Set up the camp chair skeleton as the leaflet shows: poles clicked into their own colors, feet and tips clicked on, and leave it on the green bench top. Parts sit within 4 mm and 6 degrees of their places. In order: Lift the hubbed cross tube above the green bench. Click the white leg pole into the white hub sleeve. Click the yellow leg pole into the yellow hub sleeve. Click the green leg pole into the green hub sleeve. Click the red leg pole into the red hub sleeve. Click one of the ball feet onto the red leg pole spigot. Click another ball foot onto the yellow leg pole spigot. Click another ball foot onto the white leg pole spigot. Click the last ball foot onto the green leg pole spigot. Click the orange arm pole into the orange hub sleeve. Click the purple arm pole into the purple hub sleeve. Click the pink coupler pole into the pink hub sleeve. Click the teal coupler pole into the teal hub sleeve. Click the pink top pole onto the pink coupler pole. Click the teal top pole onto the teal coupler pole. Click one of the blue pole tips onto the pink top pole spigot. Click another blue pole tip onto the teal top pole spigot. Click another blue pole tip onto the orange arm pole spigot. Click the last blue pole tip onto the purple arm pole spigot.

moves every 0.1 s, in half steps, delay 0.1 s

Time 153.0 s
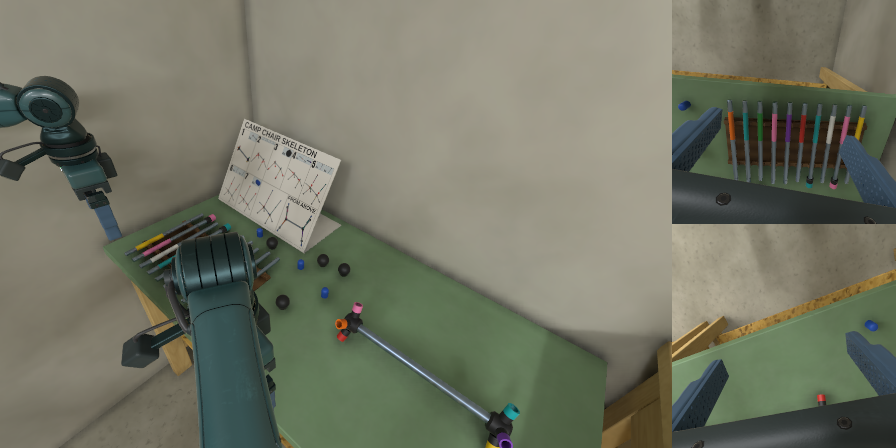C538 R476609302500600500431500572110e498567231 L397599368500600500430500572110e332547331

hold
R500496500 L500496500
R500486500e500486500 L500486500e500486500
R500472500e500472500 L500472500e500472500
R500460500e500460500 L500460500e500460500
R500452500e500456500 L500452500e500456500
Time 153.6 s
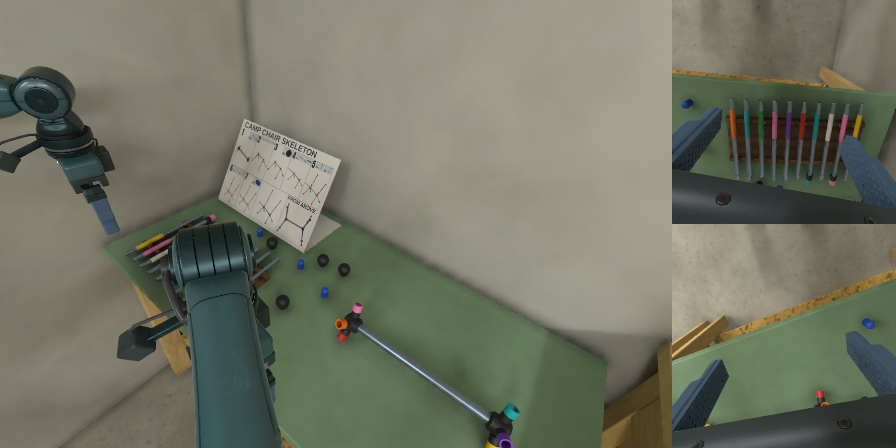C538 R476604302500600500431500572110e498562231 L397594368500600500430500572110e332542331

R500446500e498450499 L500446500e501452498
R500452500e498454499 L500452500e501454498
R500458500e500458500 L500458500e500458500
R500460500e500460500 L500458500e500458500
R500458500e500458500 L500458500e500458500
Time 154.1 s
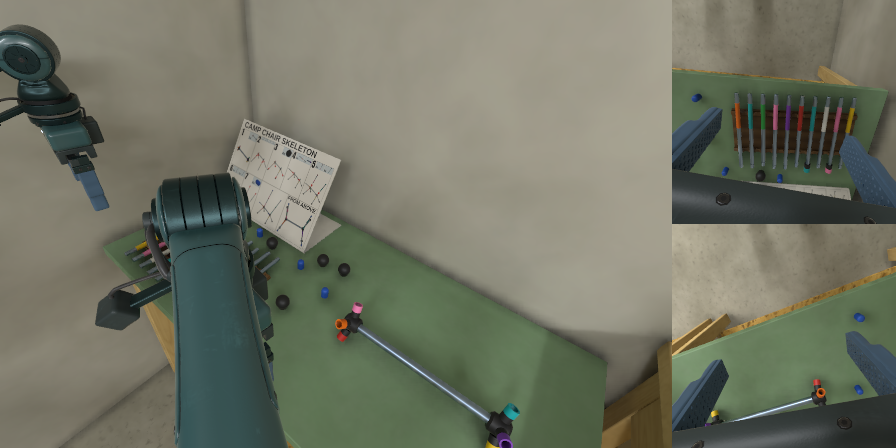C538 R476591302500600500431500572110e497549231 L397581368500600500430500572110e332530331

R500458500e500458500 L500460500e500458500
R500460500e500458500 L500460500e500458500
R500460500e500460500 L500458500e500458500
R500458500e500460500 L500458500e500458500
R500458500e500458500 L500458500e500458500
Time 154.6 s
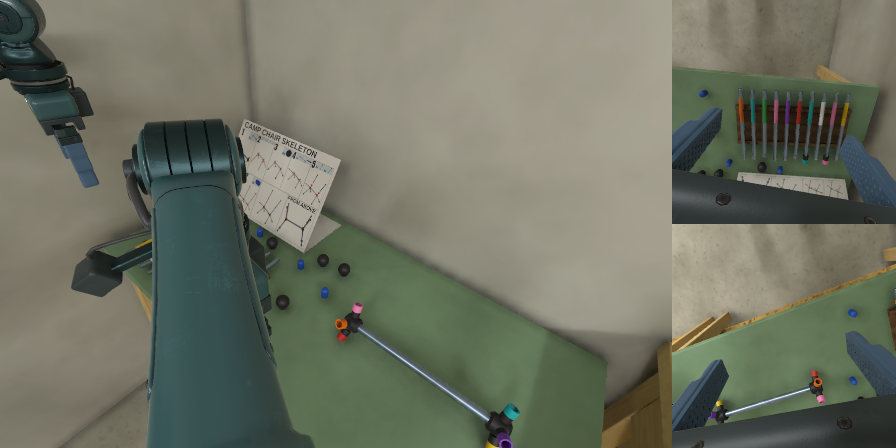C538 R476580302500600500431500572110e497538231 L397570368500600500430500572110e332518331

R500460500e500458500 L500460500e500458500
R500464500e501460498 L500464500e499462502
R500474500e503468499 L500476500e498466504
L500490500
hold
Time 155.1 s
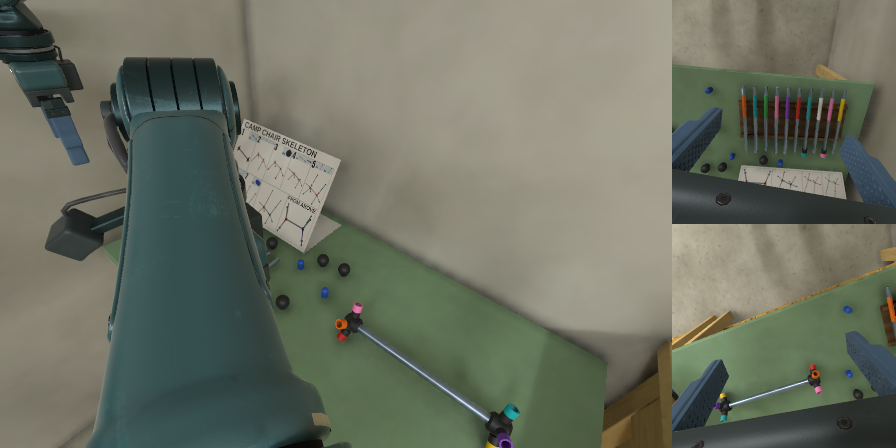C538 R476572302500600500431499572110e498530231 L397562368500600500430500572110e332509331

L500500500
hold
hold
hold
B505499500
B516499499
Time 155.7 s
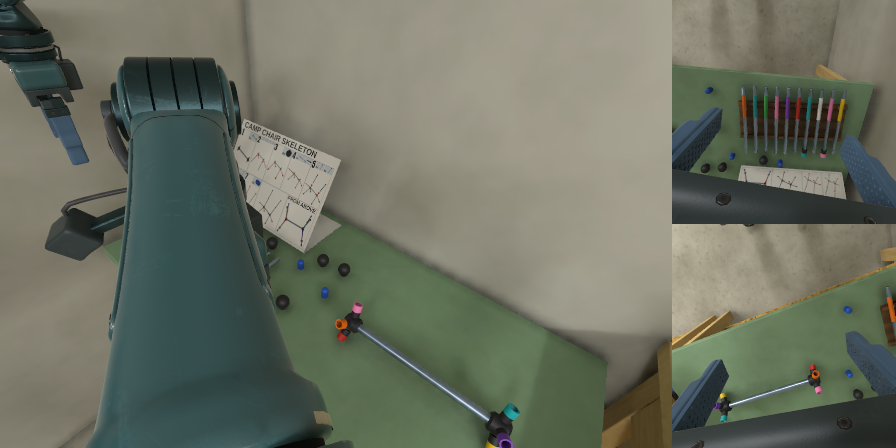C538 R476572302500600500431500572110e498530231 L397562368500600500430500572110e332510331

B529497498
B541496498
B550495497
B557495497
B562494496
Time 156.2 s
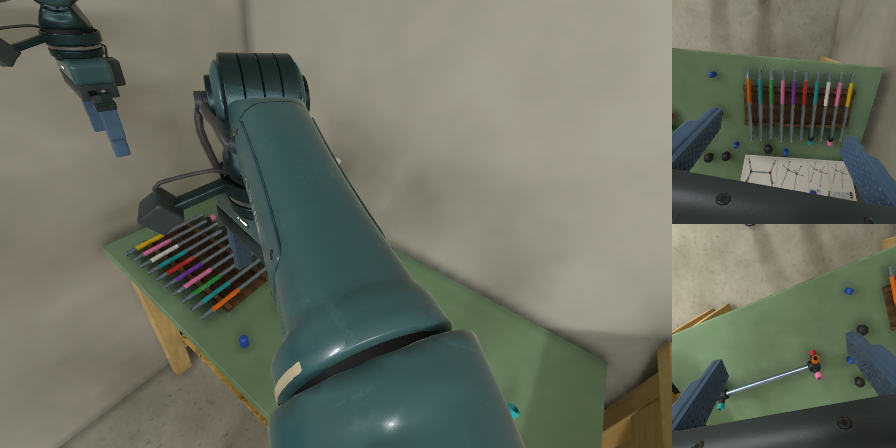C538 R489572311500600500431500573110e511530241 L411562378500600500431500572110e346510342

B565494496
B567493496
B564494497
B559494497
B552495497
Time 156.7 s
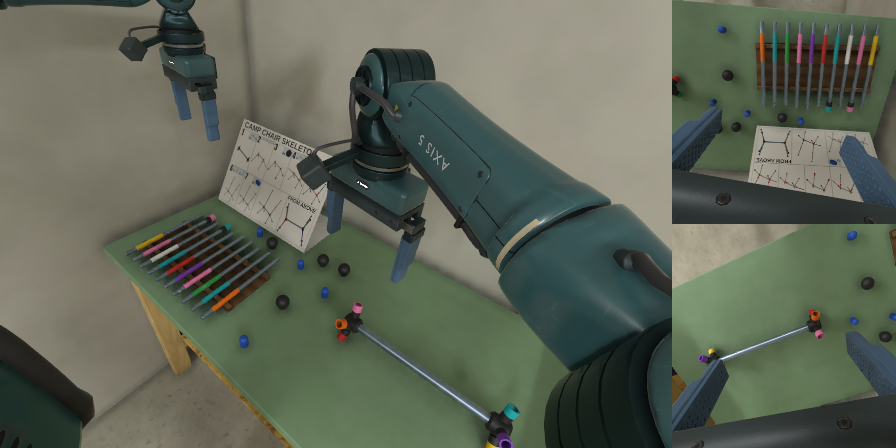C538 R518572332500600500432500574110e538530260 L441562399499600500432500573110e374510364

B542496497
B532497498
B520498499
B508499500
hold
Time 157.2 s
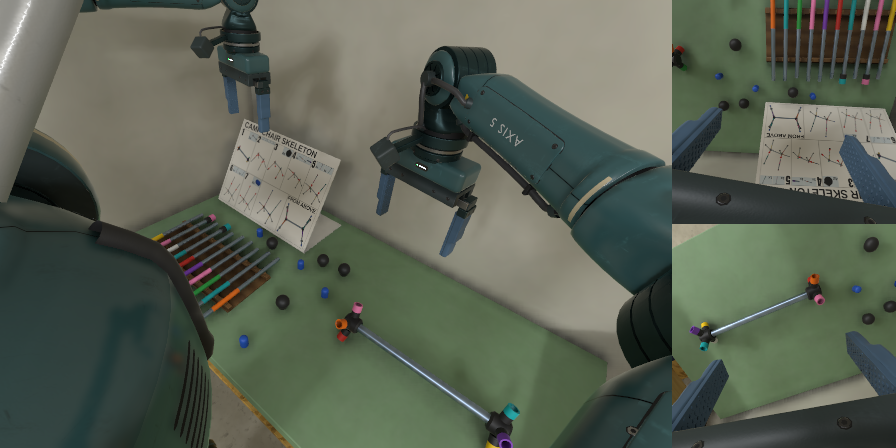C538 R536572344499600500433500574110e555530272 L459563412499600500432500574110e392510377

hold
B501500500
L497506505502500501500
L492514512504500502500
L484522519505500503500
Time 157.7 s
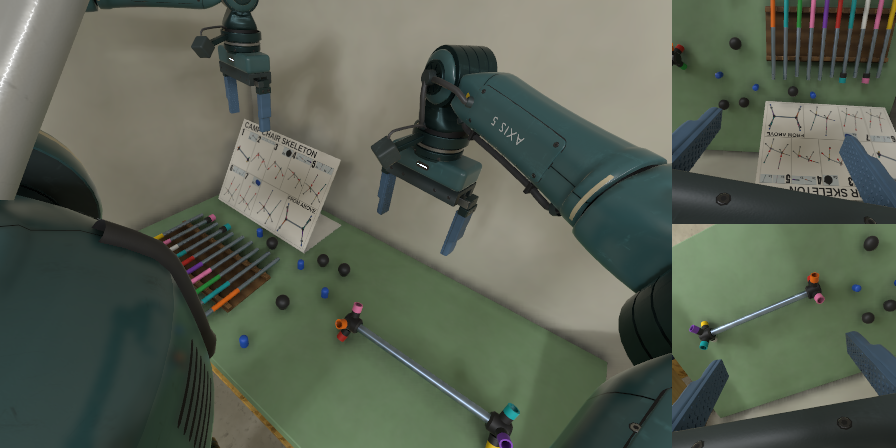C538 R536572344500600500433500574110e555530272 L458563413499600501432499574110e392510377

L477530525507500503500
L469542532511502505500
L462552537513502506500
L456558541514504507500
L452566541515508510500e478522500
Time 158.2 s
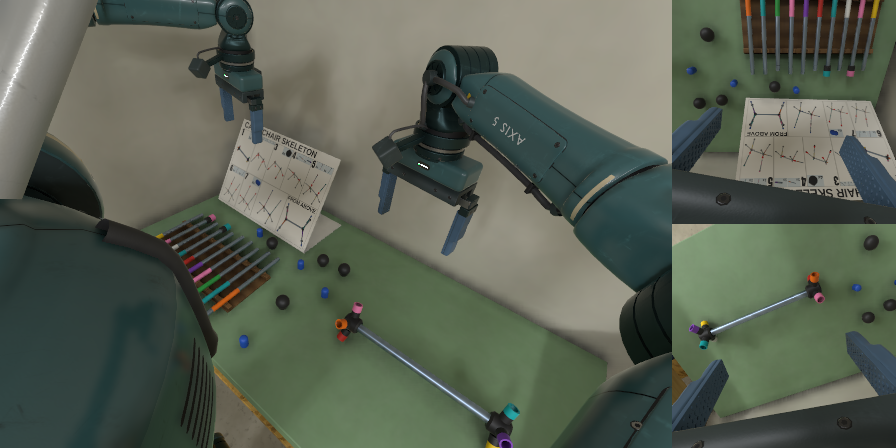C538 R536572344500600500433500574110e555530273 L451574421495599509433490574110e387516379

L447574541517510510500e474524499
L444580538519514511500
L444588533519518511500
L445594527517522510500
L449600518517526510500e468546498
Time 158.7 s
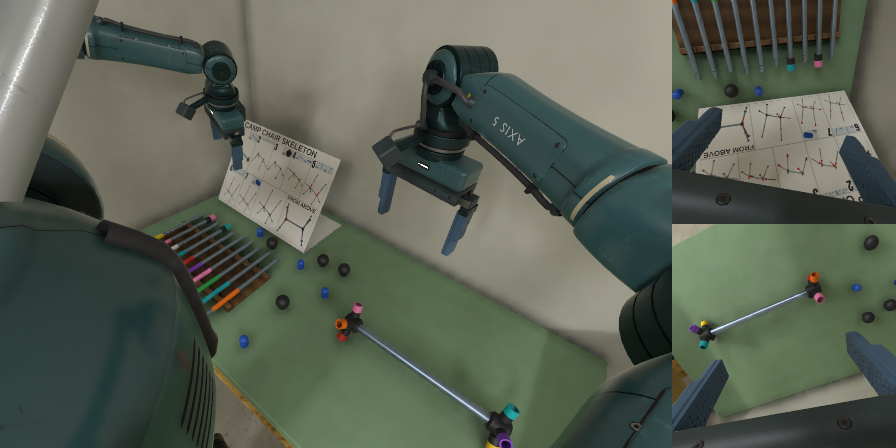C538 R535572344500600500433500574110e555530273 L436595430488596526445472579110e379526379

L458602509515532510500e469544496
L471600501515538510500e469546494
L482594496517544506500e470552493
L498584490517548501500
L515570492520550496500
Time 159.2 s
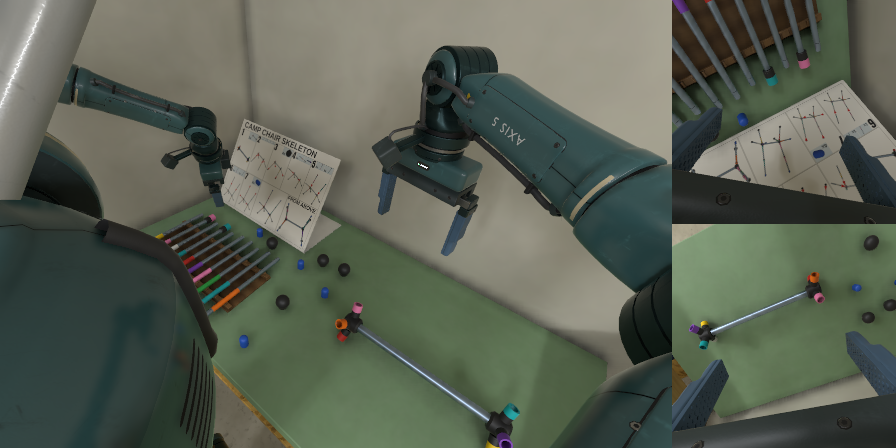C538 R536572344500600500433500574110e555530273 L428621431494590543477457587110e371538377

L530554497525552494500
L545532504528554493500e483536490
L553512510530558492500e486526491
L558492517534560489500e494512495
L556478518535562492500e495500496
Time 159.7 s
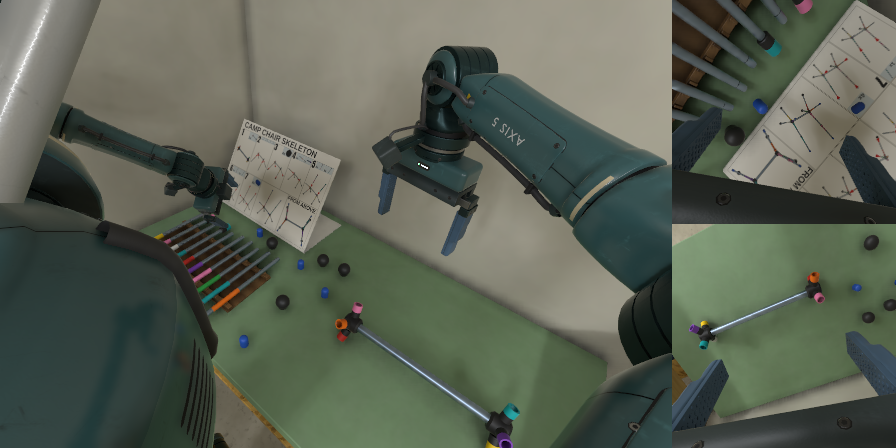C538 R536572344500600500433500574110e555530273 L437631431522579558512439578110e367546375

L553470514535564497500e495498496
L546468506533564500500e495496496
L535476497531564506500e495496496
L520488485525564512500e495494496
L505502476522562519500
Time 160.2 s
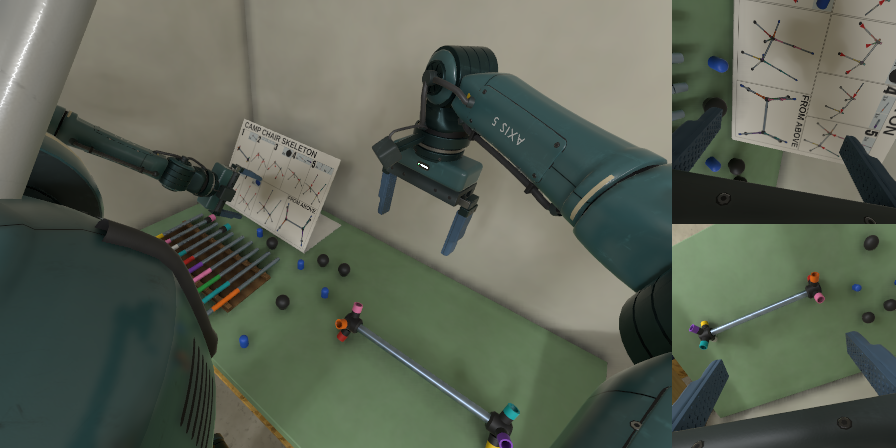C538 R536572344500600500433500574110e555530272 L450625433558561554546420539110e366545374

L493514468517560524500
L478528463513558528500e492500494
L460536463510556531500e489498490
L446542465507552537500e489498490
L434548466503546539500e494500495
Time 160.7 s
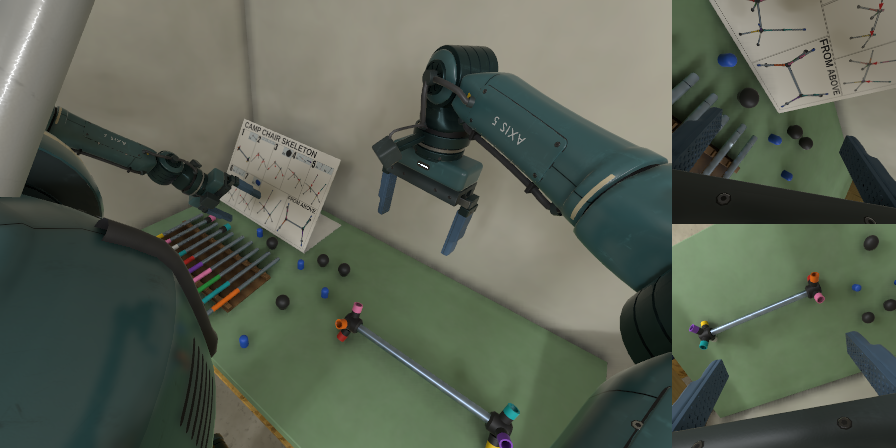C538 R536572344500600500433500574110e555530273 L445631423566571525574434490110e364544372

L423548472503542541500e492500494
L415546475501538540500e494500495
L409540481500532542500e494500495
L409536486498526541500e494502495
L412530489499522539500e492506494
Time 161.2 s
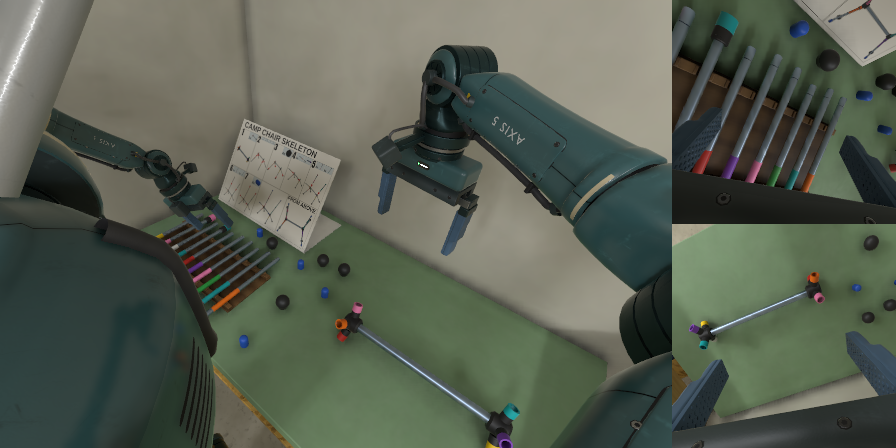C538 R535572344500600500433500574110e555530273 L425641417544589508584462463110e362544370

L416524491498520537500e494504495
L418518494498518532500e494502495
L427514496497514530500e497498496
L436510499499512526500e496504498
L447506499499508521500
